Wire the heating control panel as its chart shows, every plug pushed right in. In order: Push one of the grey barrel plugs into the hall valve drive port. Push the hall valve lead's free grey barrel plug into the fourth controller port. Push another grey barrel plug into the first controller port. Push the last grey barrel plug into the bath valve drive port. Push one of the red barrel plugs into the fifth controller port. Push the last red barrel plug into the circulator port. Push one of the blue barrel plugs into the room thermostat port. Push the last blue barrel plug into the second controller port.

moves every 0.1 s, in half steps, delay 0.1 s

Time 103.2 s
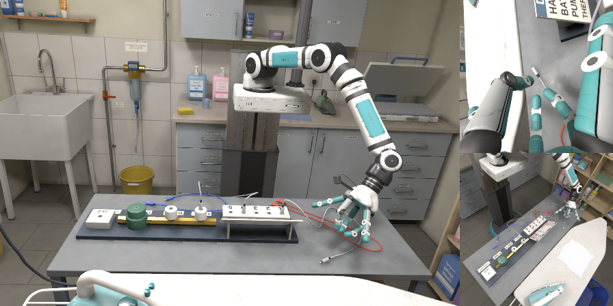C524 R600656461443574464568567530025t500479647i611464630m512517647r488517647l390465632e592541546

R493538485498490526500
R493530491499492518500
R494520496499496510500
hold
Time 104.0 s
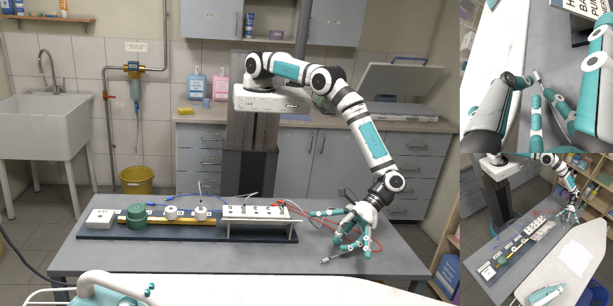C524 R599663458434564461555577533025t500479647i611464630m512517647r488517647l390465632e594556545

hold
R494500500
R486506495500502498500
R479512488502506498500
R471518482502508498500
R471522482500506498500
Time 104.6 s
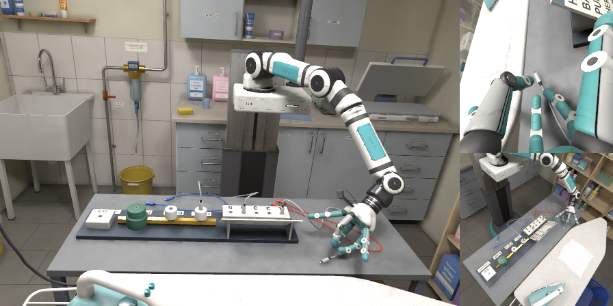C524 R596665456433565463557576532025t500479647i611464630m512517647r488517647l390465632e591561544

R479522490500504498500
R490516497
R494510502
R494508502
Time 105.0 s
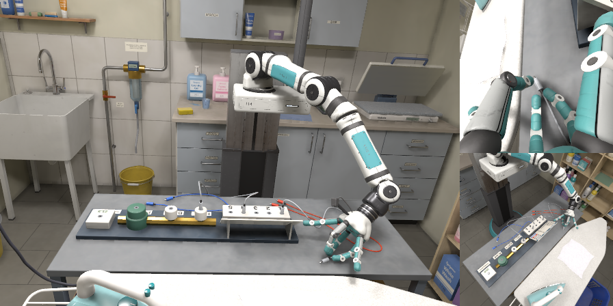C524 R592670453433566465558575531025t500479647i611464630m512517647r488517647l390465632e590566543

R492504497
R490502497
R490500497
R492504499t500504500i501500499m498497500r502497500
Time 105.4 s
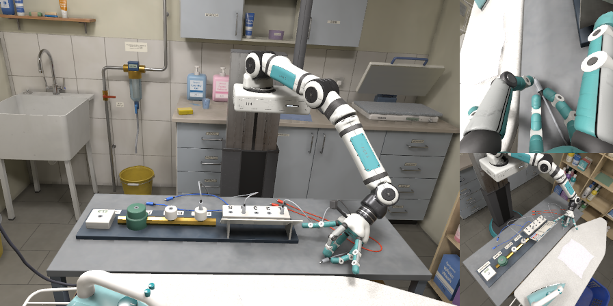C524 R591671453433566465558575531025t500479647i611464630m512517647r488516647l390465632e589568543

R498510502t500506500m497496500r503496500
R502512506m497496500r503496500
Rt500506500m496497500r504497500
R496506504t500505500m496498501r504498501
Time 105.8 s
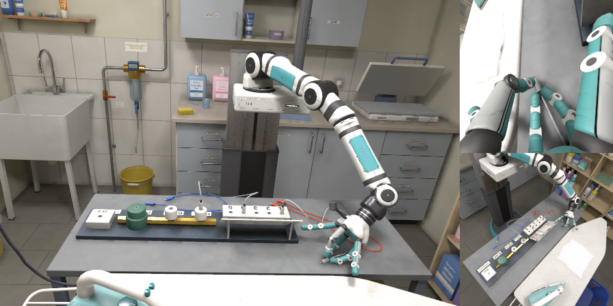C524 R592673453433566465558575531012t500485647i610464632m510509646r489509646l390465632e589570543

R496504502t500502499m498501500r503501500l497499497
Rt500504497i500500499m496500498r504500498l499499499
R496498504t500501500i503499497m497501500r503501500l496499496
Rm496502501r504502501
